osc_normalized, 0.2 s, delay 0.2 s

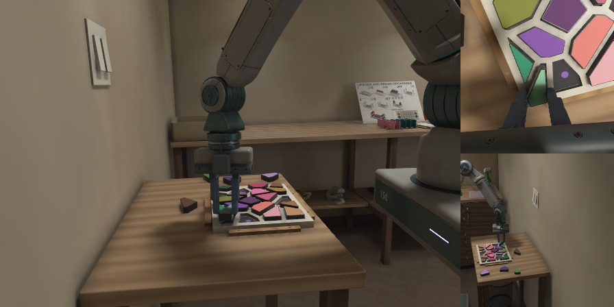R 512 -21 43, 1 7 -100, -99 14 0, 27. Base. Camera 494 641 288, 1 -98 -20, -100 0 -3

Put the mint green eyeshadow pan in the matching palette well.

[-0.003, -0.001, -0.016, 0.000, 0.000, 0.000, 0.66, 0.000, 0.000, 0.000]
